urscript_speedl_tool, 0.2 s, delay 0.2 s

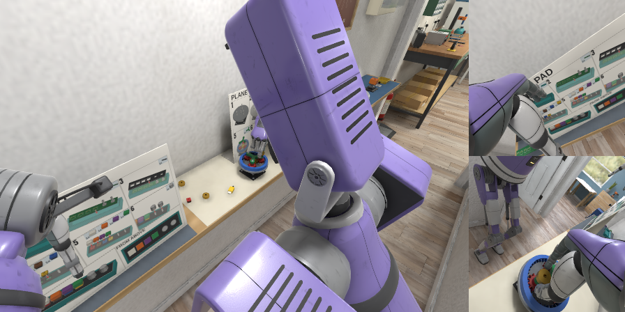R 121 564 771, -1 100 0, -36 -1 -93, 18, tips 15 24 124, 15 70 126, 7 44 74, -10 40 66. L -277 371 227, 0 100 0, 76 0 -65, 96, tips 15 12 123, 21 -106 124, 4 -106 125, -13 -107 122. Base. Camera 1544, 2 61 80, 100 -3 0

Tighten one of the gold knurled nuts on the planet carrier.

speedl(in_tool([-0.002, 0.001, -0.002, 0.00, 0.00, 0.00]), a=5) # right
rq_move(209) # right
set_thumb([0.000, 0.000, 0.000]) # right
set_index([0.000, -0.005, 0.000]) # right
set_middle([0.000, 0.000, 0.000]) # right
set_ring([0.000, 0.000, 0.000]) # right
speedl(in_tool([0.000, 0.000, 0.000, 0.00, 0.00, 0.00]), a=5) # left
rq_move(0) # left
set_thumb([0.000, 0.000, 0.000]) # left
set_index([0.000, 0.000, 0.000]) # left
set_middle([0.000, 0.000, 0.000]) # left
set_ring([0.000, 0.000, 0.000]) # left
set_base([0.000, 0.000, 0.00])
